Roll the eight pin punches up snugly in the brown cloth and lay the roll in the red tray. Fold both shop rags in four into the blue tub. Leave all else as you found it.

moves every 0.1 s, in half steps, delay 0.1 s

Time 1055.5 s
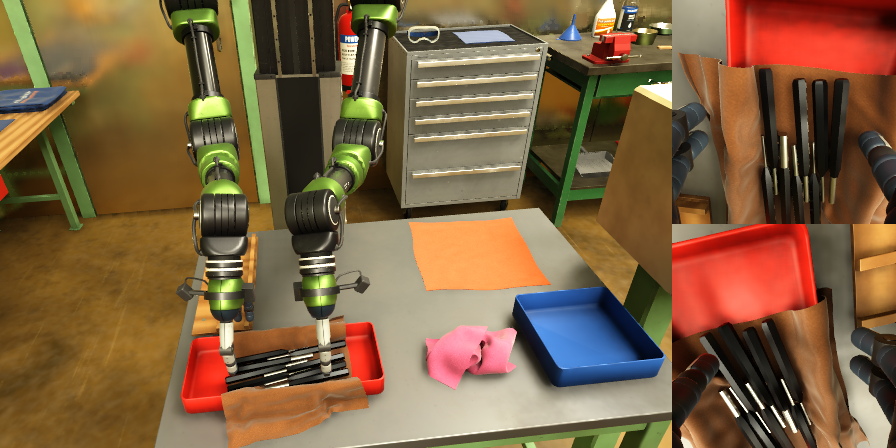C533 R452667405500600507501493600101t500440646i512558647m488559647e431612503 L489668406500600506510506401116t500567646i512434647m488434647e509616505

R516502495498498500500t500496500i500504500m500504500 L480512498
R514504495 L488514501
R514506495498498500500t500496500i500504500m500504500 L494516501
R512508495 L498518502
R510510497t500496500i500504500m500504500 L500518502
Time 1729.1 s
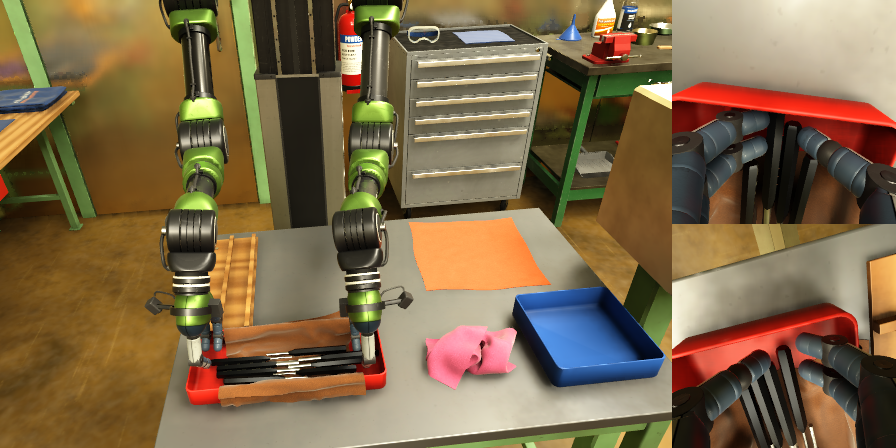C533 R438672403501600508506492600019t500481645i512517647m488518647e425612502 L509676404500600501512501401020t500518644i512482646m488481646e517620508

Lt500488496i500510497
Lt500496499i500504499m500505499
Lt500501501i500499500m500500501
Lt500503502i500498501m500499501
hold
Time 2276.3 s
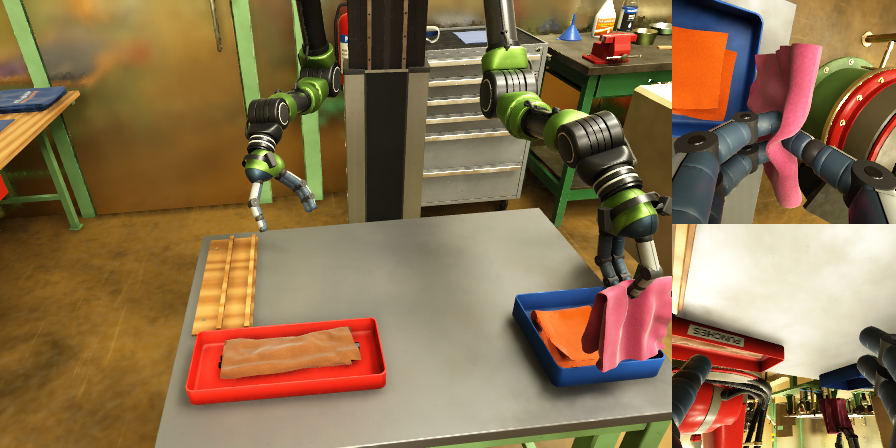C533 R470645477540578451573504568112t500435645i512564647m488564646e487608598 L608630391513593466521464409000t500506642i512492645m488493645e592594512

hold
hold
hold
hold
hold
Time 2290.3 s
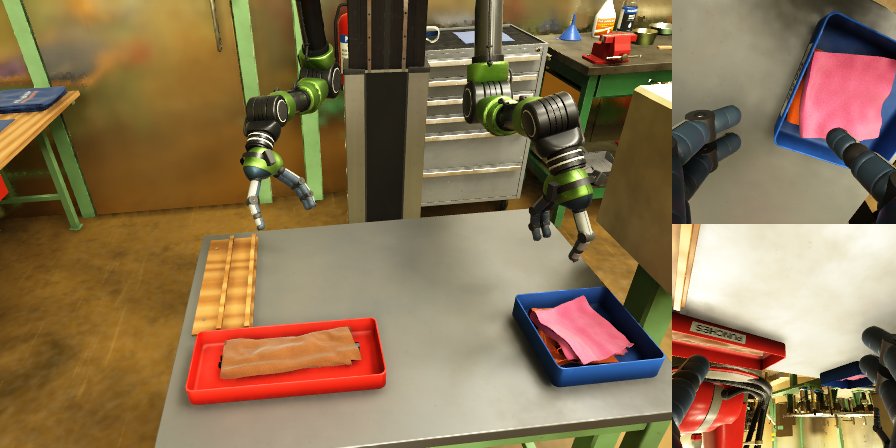C533 R469643476540578451573504568116t500433645i512566647m488566646e487608597 L601641439503600497538496407066t500542646i512459647m488459647e589609541

R494484495i500501500 L479466540496500500500t500508500i500492500m500492500
R494482495t500499500i500501500m500501500 L479470540t500504499i500496499m500496499
R494482495 L481472536496500500500t500507499i500492499m500493499
R494480495t500499500i500501500m500501500 L483476536t500505500i500495500
R494480495 L485480531496498500500t500507500i500493500m500493500
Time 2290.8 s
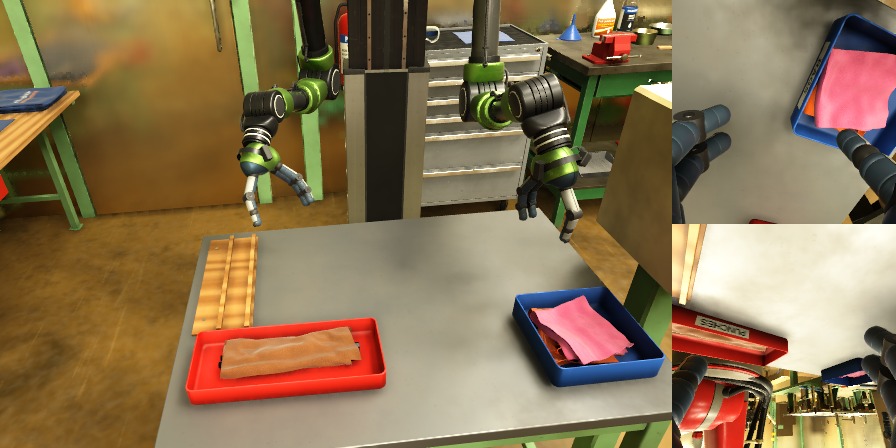C533 R468640475540578451573504568119t500432645i512567647m488567646e486609595 L597635447503600495538494408082t500550645i512451646m488451647e588610547

R494480495t500499500i500501500m500501500 L487482531t500503500i500497500m500497500
R494480495i500501500 L487484531t500505500i500495500m500495500
R494480495t500499500i500501500m500501500 L489484531i500496500m500496500
R494480495i500501500 L489486533t500505500i500494500m500494500
R494482495t500498500i500501500m500501500 L489486533498500500500i500496500
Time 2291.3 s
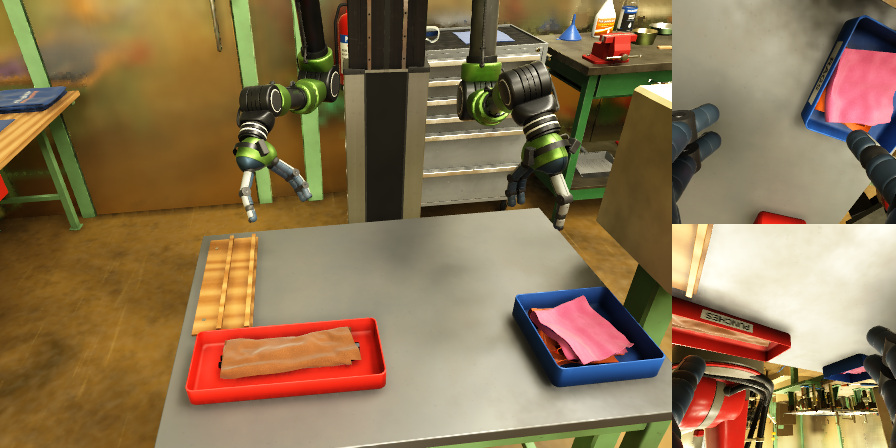C533 R467637473540578451573505568122t500430645i512569646m488569646e486609593 L594632453503600493538492408097t500558646i512443647m488443647e588611553

R495482494 L489486533t500505500i500495500m500495500
R495482494i500501500m500502500 L489486533t500504500m500496500
R496482496 L489486533t500505500i500495500m500495500
R496484496t500499500i500501500 L489488531500502498500t500504500i500496500m500496500
R496486496 L490490529t500504500i500495500m500496500
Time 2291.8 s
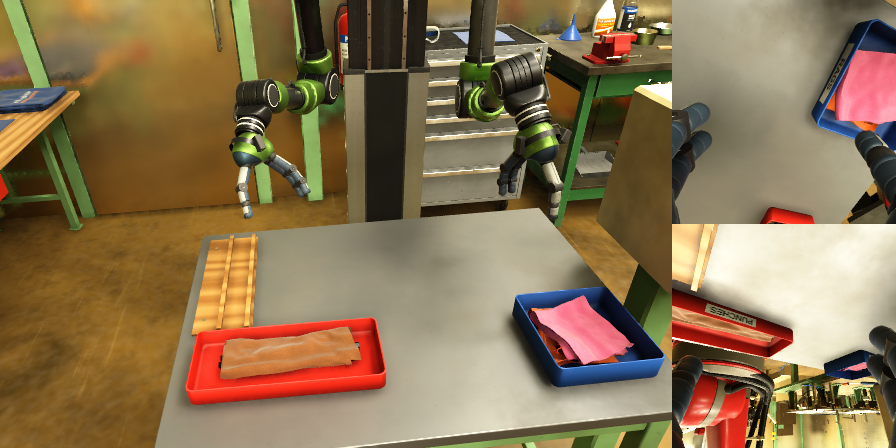C533 R465633472540578451573504568126t500428645i512571646m488571646e485610590 L592629459503600492538491408111t500565645i512437647m488436647e587612558

R496488496i500501500m500501500 L492492525498500498500t500504500i500496500m500496500
R496490498 L494492523t500504500i500496500m500496500
R496490498t500499501i500501501m500501501 L494494521t500504500i500497500m500496500
L495494514498500500500t500504500i500497500m500496500
Rt500499500 L497496510i500498500m500498500
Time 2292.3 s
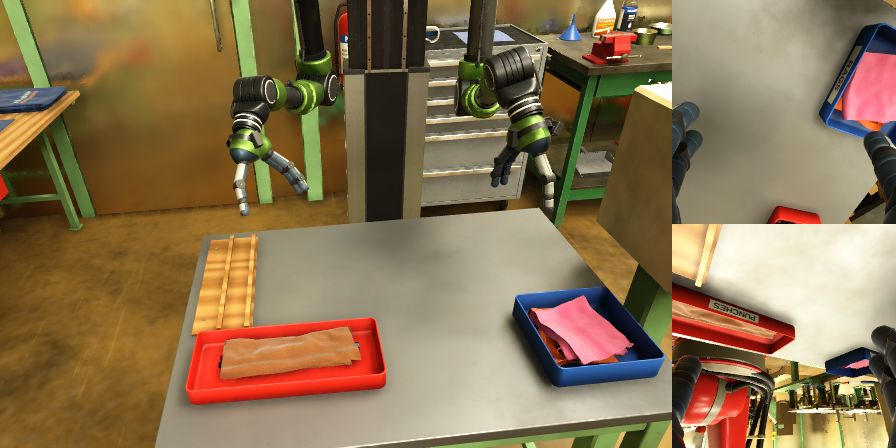C533 R465631471540578451573504568126t500427645i512573646m488573646e484610588 L590628463504599491538490408125t500572645i512429647m488429647e588612562

hold
R500498502
L500498504
hold
hold
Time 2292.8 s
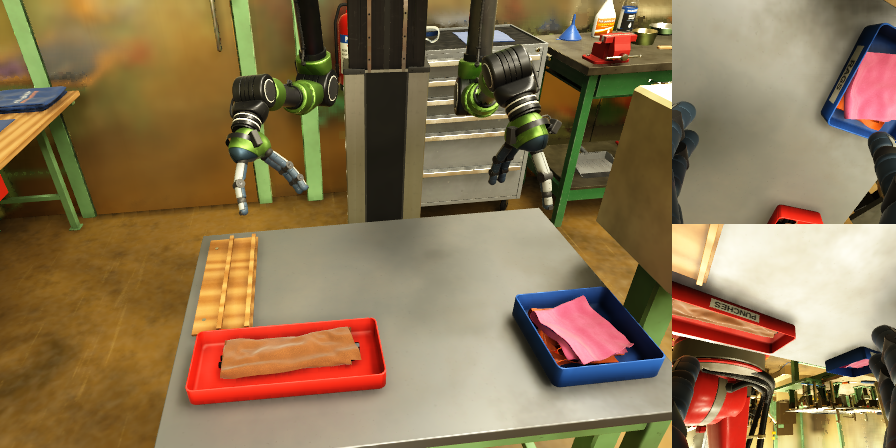C533 R464630471540578451573504568126t500426645i512573647m488573647e484611588 L590627464504599490538489408126t500574645i512427647m488427647e588612563

hold
hold
hold
hold
hold
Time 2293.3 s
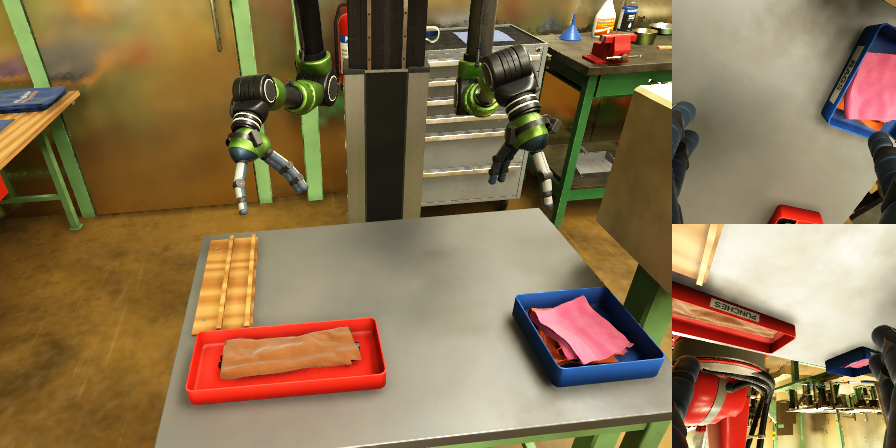C533 R464630471540578451573504568126t500426645i512573647m488573647e484611588 L590627465504599490538489408126t500574645i512427647m488427647e588612563

done
